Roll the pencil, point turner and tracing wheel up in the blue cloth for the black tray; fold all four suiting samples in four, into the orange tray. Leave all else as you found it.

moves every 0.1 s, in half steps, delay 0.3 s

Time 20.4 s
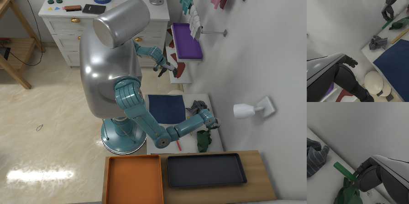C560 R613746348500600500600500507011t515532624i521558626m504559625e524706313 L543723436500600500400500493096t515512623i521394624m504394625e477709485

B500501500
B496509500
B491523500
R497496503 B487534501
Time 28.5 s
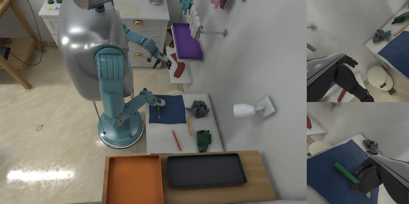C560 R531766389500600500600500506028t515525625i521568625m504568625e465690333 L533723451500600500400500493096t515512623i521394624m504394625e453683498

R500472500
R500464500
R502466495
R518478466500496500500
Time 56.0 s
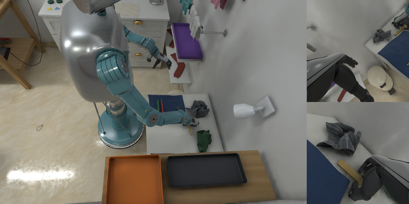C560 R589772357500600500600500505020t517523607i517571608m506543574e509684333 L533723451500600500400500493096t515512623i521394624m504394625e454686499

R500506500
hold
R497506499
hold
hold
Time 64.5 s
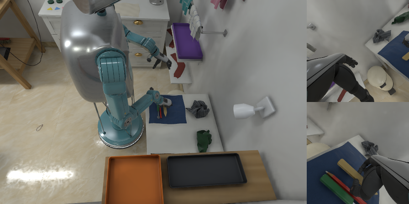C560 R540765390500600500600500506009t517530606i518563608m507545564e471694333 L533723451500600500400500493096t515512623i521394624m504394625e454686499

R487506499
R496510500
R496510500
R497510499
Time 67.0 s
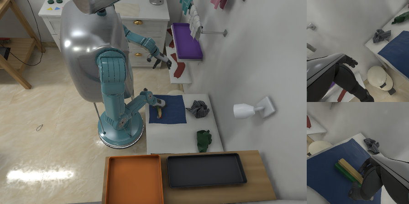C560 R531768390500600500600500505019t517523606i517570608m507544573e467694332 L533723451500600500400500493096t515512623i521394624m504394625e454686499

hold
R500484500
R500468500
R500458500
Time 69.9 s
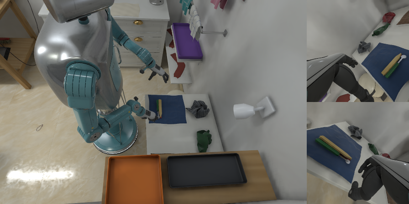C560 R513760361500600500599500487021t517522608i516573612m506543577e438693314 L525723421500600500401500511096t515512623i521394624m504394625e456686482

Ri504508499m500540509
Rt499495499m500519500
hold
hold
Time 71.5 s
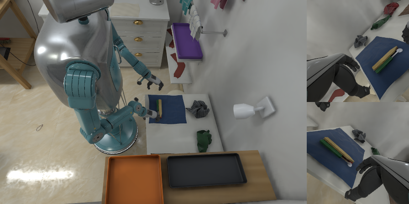C560 R517761363502600500600498498062t516505624i521582626m504582625e442693313 L520746416502600500400502501054t515488624i521419625m504418625e447692473

R509504505499492498500t500510500i500496500m500497500 L486558489499494498500t500498500i500503500m500503500
R506510504t500503499i500496499m500498499 L490544493499496498500t500497500
R501516502t501514497i500487497m500493498 L497528497t500492499i500506499m500504499
R501520502t500503500i501500500m500499500 L500520500t500499500i500501500m500501500
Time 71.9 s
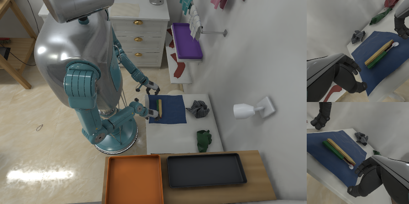C560 R519762365503600500600497505038t515518624i521571626m504571625e444693312 L517759414503600500400503495034t515479624i521430626m504429625e444694466

R500520500t500509499i500496499m500498500 L501518502t499500500
Rt499497501i500506501m500503501 Lt500502500
Rt499497501i500504501 L500504500
Li500499500
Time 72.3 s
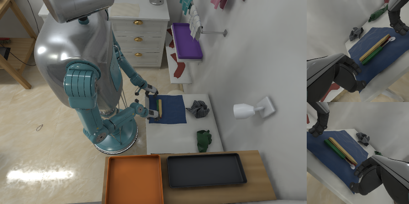C560 R519765365503600500600497506024t516527623i521565624m504567624e445694313 L516765413504600500400504494027t515475624i521433625m504432625e444694464

hold
hold
R500504500 L500502500
R500506500 L500504500
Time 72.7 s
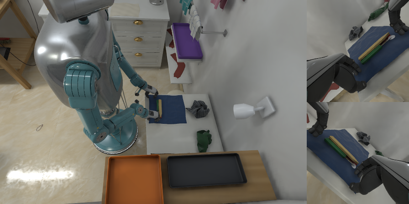C560 R519766365504600500600496506029t515525624i521569625m504569625e445694314 L516766413504600500400504494030t515476624i521431625m504431625e444694464

L502504499
hold
L500500500
hold
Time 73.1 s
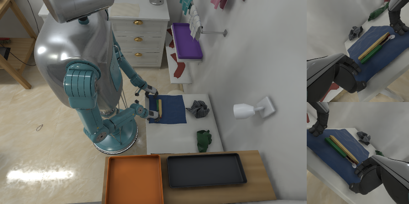C560 R519767365503600500600497506030t515524624i521569625m504569625e445694314 L516767413504600500400504494030t515476624i521431625m504431625e444694463

hold
R500504500 L500504500
R500506500
L500502500
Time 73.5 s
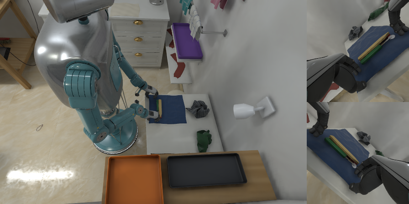C560 R519767365503600500600497506030t515524624i521569625m504569625e445694314 L517767413504600500400504494030t515476624i521431625m504431625e444694463

hold
hold
R500504500 L500502500
R502504499 L503504501
Rt501501500
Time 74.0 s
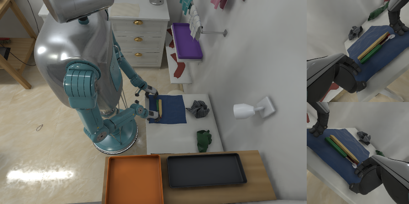C560 R519767365503600500600497506030t515524624i521569626m504569625e445694314 L517767413504600500400504494030t515476624i521431625m504431625e444694463

hold
Lt500499501
hold
Rt501504500i500497500m500498500 Lt500498500i500503500m500503500
R502504499t500506500i500495500m500496500 L503504501t500494500i500505500m500505500
R504504500500500500500i500494500m500495500 L504504500i500505500m500505500
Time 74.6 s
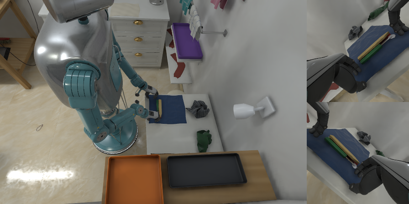C560 R519767365503600500600497506031t515523624i521569625m504569625e445694314 L517767413504600500400504494031t515476625i521431625m504431625e445694463

R506506499t500507500i500494500m500495500 L507504501501500502500t500494500i500506500m500505500
R508506499t500507500i500494500m500495501 L508504503t501493500i500506500m500505500
R508506499498500501500i500494500m500495500 L508504503t501493499i500506500m500505500
R508506499t501509499i500494500m500495500 L507504501t500492499i500506500m500505500
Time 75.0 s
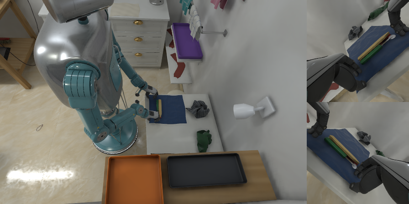C560 R520767365503600501600497506023t514526625i521563626m504564625e446694314 L517767413503600500400503494023t515474625i521436626m504436625e445694463

R508506499500500500500t501510499i500494500m500494500 L507504501t500492499i500506500m500505500
R508506499i500494500m500495500 L507504501500500500500i500506500m500505500
R506506499500500500500t501508499i500494500m500494500 L507504501t500495500i500506500m500505500
R506504499t500508499i500493499m500494500 L507504501t500495500i500507499m500505500
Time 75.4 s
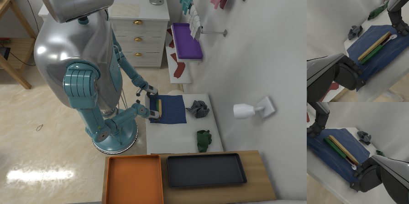C560 R521767365502600500600498507012t515530625i521556626m504558626e447694315 L518767413502600500400502494010t515468625i521443626m504442626e446694463

Rt500508499i500494498m500494499 Lt500494500i500507499m500506500
Rt500507499m500494499 Lt500492499m500506499
Rt500507500 L501504502501500502500t500491499
Rt500508499m500497500 Lt500490499m500504499
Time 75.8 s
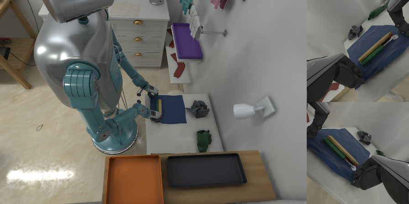C560 R522767366502600500600498507000t515537625i521548625m504551626e448694315 L519767413502600500400502494000t515465625i521451625m504448626e447694462

Rt501509499 Lt500491499m500502499
Rt501509497i500498499 Lt501487496i499503499m500505498
Rt502516494i499493497m500497498 Lt502480492i499509497m501508496
Rt503523491i498489495m501494497 Lt502475489i498512494m501510495
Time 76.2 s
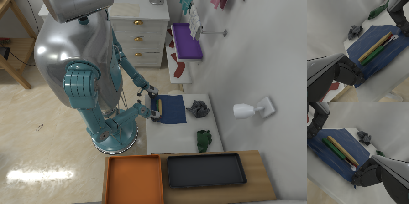C560 R522767366502600501600498507000t514538626i521547624m504547625e448694315 L519767413501600500400501494000t515463626i521452625m504450626e447694462

Rt503524490i498488494m501494496
Lt502478491
hold
Li502512495
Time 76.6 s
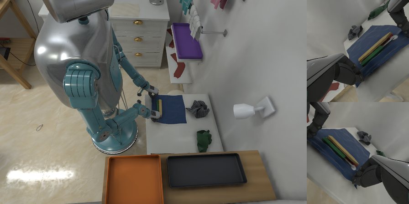C560 R522767366502600501600498507000t513541625i521545624m505546625e448694315 L520767413502600500400502494000t514460625i518452624m504450626e447694462

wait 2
R501500497 L501502502
R501494497 L501496502
R504488498499500503500 L503490501
R503486501 L503486501e508496508
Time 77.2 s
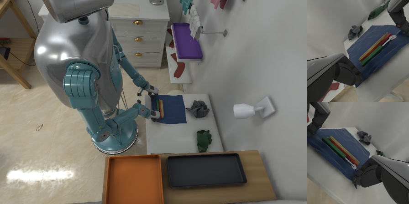C560 R522767366502600500600498507000t513541625i520547624m505547625e448694315 L520767413502600500400502494000t514460625i517452624m504450626e447694462

R503486501 L504486500499500503500
R503486501 L504486500
R504486500t503508498i501498499m500501500 L503486501
R504486500501500502500i501499500 L503486501t503491497i503503499m500499499
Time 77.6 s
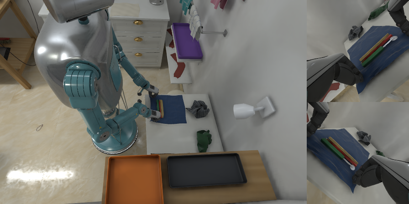C560 R523765365501600500600499507000t513542625i520547625m505547625e449694314 L520765413501600500400501494000t513459625i517451625m504453625e448693464

R503490501t503509497i500498499m500501499 L502490499
Rt501505498i500499499m499501499 Lt503489497i503505498
Rt501502499i500500499m499501500 Lt502488496i501507497m500502499
Rt501503498i500499499 Lt501493498i500504499m500501500
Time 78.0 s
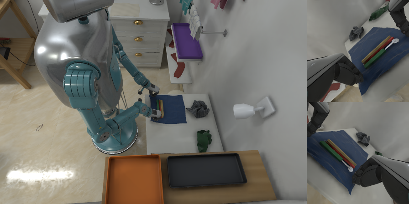C560 R523762365500600500600500507000t514542625i521550626m504549625e449693314 L521762414500600500400500494000t514459625i519450625m504452625e449693465

Rt501504498m500499500 Lt501497499i500501500m501500500
Rt501504499 Lt501498499m501500500
Lt501499499i500501499
Ri500498500 Lm499500500
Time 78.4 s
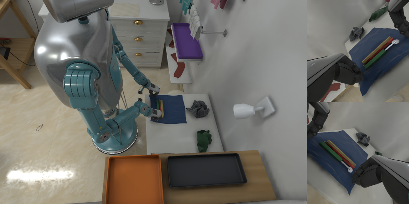C560 R523762365500600500600500507000t514542624i521551625m503550625e449694314 L521762413500600500400500494000t514458625i522449626m504451625e449693465

Rm501499500
hold
Rt501503499
hold
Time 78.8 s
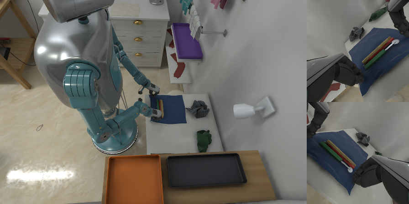C560 R523762365500600500600500507000t514543624i521551626m504550625e449694314 L521762413500600500400500494000t514461625i521451625m504450625e449693465

Ri500499499
Lt501496499
hold
Ri500498499
hold
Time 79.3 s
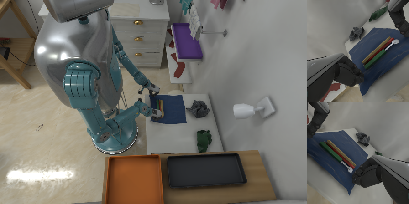C560 R523762365500600500600500507000t514542624i522551625m504550625e449694314 L521762413500600500400500494000t514461625i521452625m504450625e449693465

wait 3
Lt500496499
hold
hold
Ri500498500 Li501497501
Lt501497499
hold
Ri499499499 Lt501497499
Lt501497499i500499500
Lt501496499
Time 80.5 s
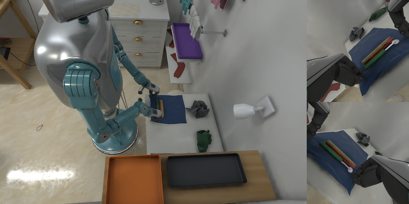C560 R523762365500600500600500507000t514542624i522551626m504550625e449694314 L521762413500600500400500494000t514460624i522450625m504450625e449693465

hold
Li500499500
hold
Lt501497499i500498500
hold
Rt500501499i500499500m500501500 Lt501499499i500496501m500498500
R502502499t500491501i501509502m499511501 L501502502t501508500i501486502m500489501
Rt500478501i502522502m500519501 L501504502t501519500i502474503m500483500
R502504499t500475500i500521500m500521500 L501504502t501522500i501476501m501480500
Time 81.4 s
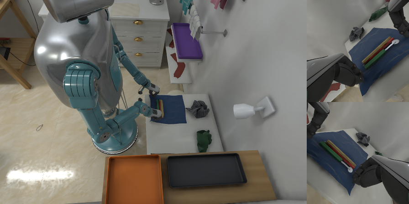C560 R523762365500600500600500507000t514542624i522552625m504550625e449694314 L521762413500600500400500494000t514461624i521451625m504449625e449693465

Ri499517499m500516499 L502502499i499481498m501484499
R501504497m500510499 L502502499m500489500
Rt501497500 L502504499i499496499
R502504499 L501504502t500501500
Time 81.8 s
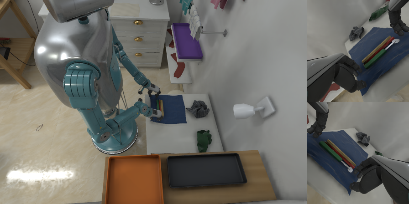C560 R524763365500600500600500507038t514520625i522573626m504571626e449694314 L521763414500600500400500494037t515481624i522427627m504429625e449693464

R502504499t501501500i499500499 L501504502t500499500m500499500
Lt500499500
R502502499 L500504500
R502504499
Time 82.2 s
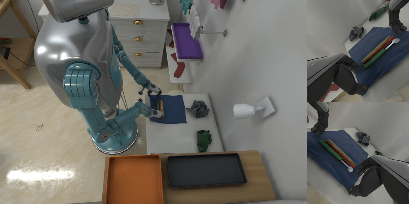C560 R524764365500600500600500507045t515517624i521577625m504576625e450694314 L521764414500600500400500494045t515483624i521423626m504424625e449693464

R502504499 L503502501
L503502501
R502502499 L503504501
R502504499 L500504500
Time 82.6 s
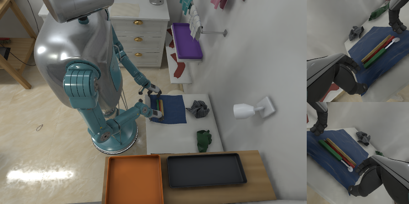C560 R524764365500600500600500507044t515517624i521577625m504576625e450694314 L521764414500600500400500494044t515483624i521423626m504424625e449693464

hold
R500502500 L500502500
hold
hold
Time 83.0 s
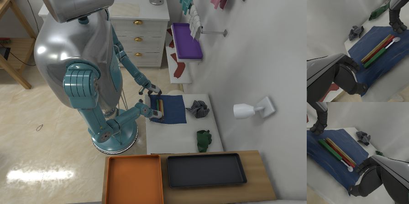C560 R525765365500600500600500507044t515517624i521577625m504576625e450694314 L522765414500600500400500494044t515483624i521423626m504424625e449693464

hold
R500504500 L500504500
R500510500 L500508500
R500512500 L500512500
R500510500 L500512500
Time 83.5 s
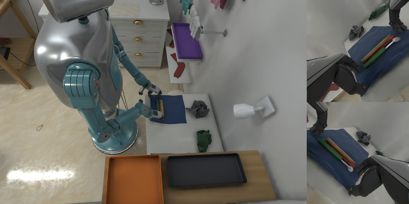C560 R525765365500600500600500507044t515517624i521577625m504576625e450694314 L522765414500600500400500494044t515483624i521423626m504424625e449693464

R500510500e506500499 L501512502
R500510500 L500510500
R499508498 L500506500
hold
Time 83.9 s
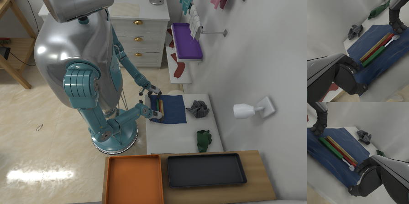C560 R525767365500600500600500507044t515517624i521577625m504576625e451694315 L522768414500600500400500494044t515483624i521423626m504424625e450693463

hold
R502506499t500505500i500496500m500496500 L500506500t500495500i500506499m500505500
Li500506500
R504506498i500496500m500496500 L503506501
R504506498t500505500i500496500m500497500 Lt501495500m500503500
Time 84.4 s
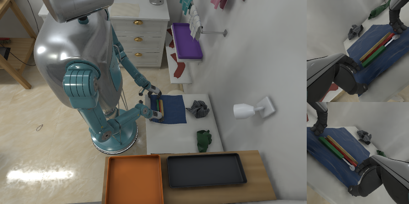C560 R525768365500600500600500507044t515517624i521576625m504575625e451694315 L522768414501600500400501494043t515482624i521425626m504425625e450693462

R504506498t501507499m500499500 L503506501t502486497i500509498m500504499
R504506498t502523494i500487497m500494498 L503506501t503471492i499518495m500509498
Rt504537487i500478493m500488496 Lt503468489i499522493m500511497
Rt503533487i499478493m500488497 Lt501483494i500512496m500508498
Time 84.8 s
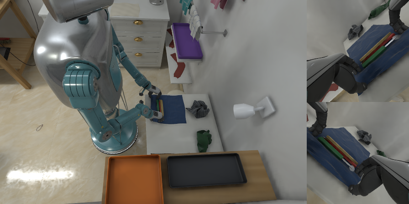C560 R526768365500600500600500507036t515521624i521571625m504571625e452694315 L523768414501600500400501494031t515477624i521431625m504430625e450693462

Rt501515495i499489497 Lt500498500i500503500m500503500
Rt500504500i500494499m500497501 L500500500t499503502i500501500m500500501
Rt500498502i500497500m500500501 Lt499505503i500500501m500499502
Rt499495503i500498501m500500502 Lt499506503
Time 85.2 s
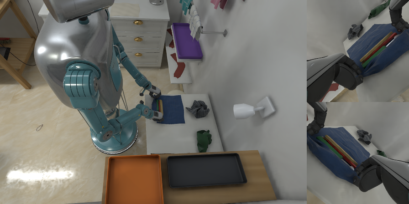C560 R526768365500600500600500507000t517545618i520559622m504560622e452694315 L523768414500600500400500494001t517457619i521443623m504440622e450693462

Rt499495503i500499501 Lt500505502i500498501
R502502499t499492503i500503501m500502501 L503502501t500506502i500496502m500497502
Rt499490503i501506502m500504502 Lt500507502i500494502m500496502
R504504500t499490502 L504502500t499507502i500494502
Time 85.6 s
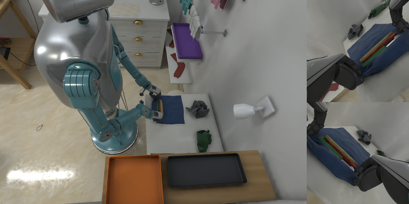C560 R526768365500600500600500507003t516541621i520558624m504560624e452694315 L523768414500600500400500494006t516463622i521443623m504440624e451693462

R504504500t499490502i501506502m500504502 L504504500t499506501i501493501m500496501
Rt499492501i500506501m500504501 L504504500t499505501i501494501m500496501
R502506499t499493501m500504501 Lt500505501i501495501
Ri500505501 Li500496501m500497501
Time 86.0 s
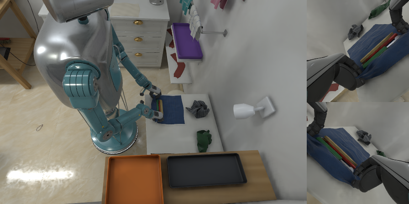C560 R527768365500600500600500507015t515532624i521561625m504562625e453694315 L524768414500600500400500494016t515469624i521438625m504437625e451693462

Rt500495501m500503501
hold
hold
Rt500497501
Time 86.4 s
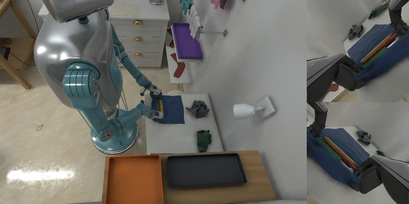C560 R527768365500600500600500507022t515528624i521565625m504565625e453694316 L524768414500600500400500494021t515471624i521435625m504435625e451693462

Rt500503500i500496500m500496500 Lt500496500i500504500m500504500
R499506498t500505500i500495500m500495500 L501506502t500495500i500505500m500505500
Ri500494500m500495500 Lt500494500i500506500m500505500
R501508497t500505500i500494500m500495500 L503506503t500493500i500506500m500505500
R504508498t500505500i500494500m500495500 Lt501493499i500506500m500505500
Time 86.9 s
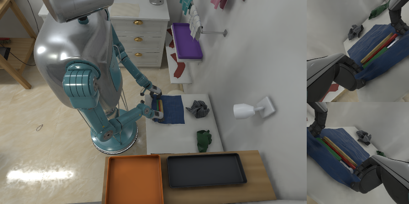C560 R527767365500600500600500507019t515529625i521563626m504563625e453694316 L524768414500600499400500494018t515470625i521437626m504438625e451693462

Rt500505500i500494500m500495500 Lt501491499i500506500m500505500
R502508499t501506500i500493500m500494500 L503506503t500491499i500506500m500505500
Rt501502499i500493499m500494499 L505506502i500507499m500505500
R502508499i500493498m500494499 Lt500494500i500507499m500505500
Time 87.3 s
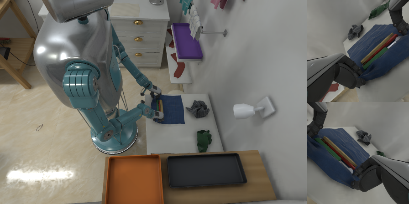C560 R528767365500600501600500507010t514532625i521556626m504557626e454694316 L524768414500600499400500494008t515466625i521444626m504444625e452693462

R501508497i500495498m500495499 Lt500492499i500506498m500506499
Rm500496500 Lt500494499m500506499
Rt501502500i500501500m500501500 Lt501491497m500503498
Rt501506499i500499500m500500499 Lt501487496i499508498m501504498
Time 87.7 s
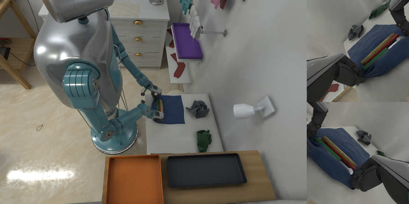C560 R528768365500600500600500507002t515533624i521548625m504550625e454694316 L525767414500600499400500494000t515463626i522448626m504448626e452693462

Rt501511498i499496499m500499499 Lt501484495i498509497m501504497
Rt501511497i499495498
R502506499i499494497m500498499
Rt501510497m500498499
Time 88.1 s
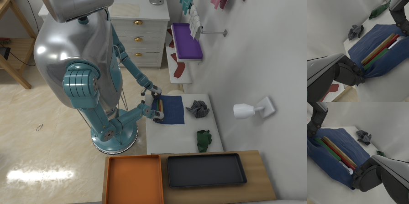C560 R528768365500600500600500507000t515534624i521549625m504550624e454694316 L525767414500600500400500494000t515463626i522448626m504448626e452693461

hold
Rm500498500
hold
hold
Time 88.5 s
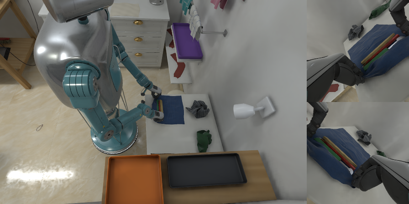C560 R528768365500600500600500507000t514536624i521549625m504548625e454694316 L525767414500600499400500494000t515463626i521449626m504448626e452693461

Rt502511497i499492497m500498499 Lt502483494i499510496m500506497
Rt503518494i499488495m501496497 Lt503476491i499514494m500508496
Rt503520493i499486494m501495497 Lt503473489i499516493
Lm501509495
R501500497 L500502504
R501494497 L500496504m501509496
R502488499t504520492 L502490504
R500486500m500494497 L503486501
R502486499 L502486499
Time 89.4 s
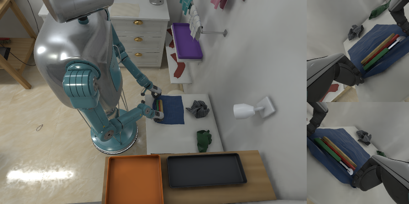C560 R528767365500600500600500507000t513536624i517549625m505548624e454694316 L525767414500600500400500494000t513463625i517449625m505448626e452693462

R502486499 L500486500
R502486499i502485494 L501486502
R500488500 L503486501
R500492500
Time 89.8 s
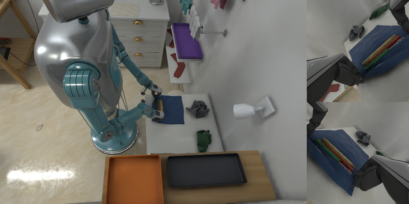C560 R528765365500600500600500507000t513537624i517549625m505548624e454693315 L525765414500600500400500494000t513463625i517449625m505448626e452693463

Rt503521492
Rm500494497
hold
hold
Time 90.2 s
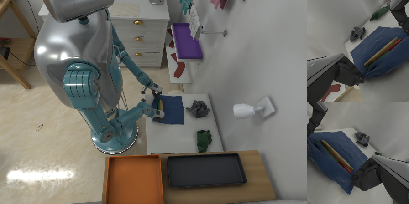C560 R529762365500600500600500507000t514536624i522547625m505548624e453693314 L526762414500600500400500494000t513463625i517449625m505448626e452693463

R507496501499500503500 L505496502500500504500
R513492501499500507500 L512492501499500507500
R518490501500500509500 L518490501499500507500
R518492501500500509500 L516490502500500509500
R517490499499500507500 L516490502500500509500
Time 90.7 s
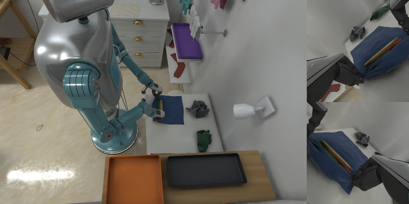C560 R530761365497600500600503507000t514536624i522547625m504547624e455693314 L527761414497600499400497494000t513463625i517449625m505448626e453693463

R515490500499500507500 L516490502499500507500
R517494499500500509500 L516494502500500509500
R518498501500500509500 L518498501500500509500
R518500501500500509500 L518500501500500509500e529492496
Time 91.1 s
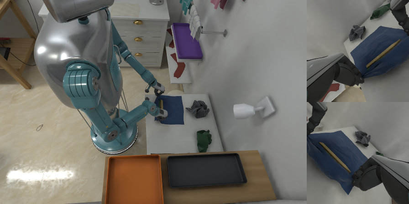C560 R533760365492600499599508507000t514536624i522547625m504547624e460693315 L530760415492600499401492494000t513463625i517449625m505448626e457692463

R518500501500500509500 L519500503501500508500
R518500501500500509500 L517500504501500508500
R518500501499500507500 L518500501499500507500
R518500501501500506500 L518500501499500507500
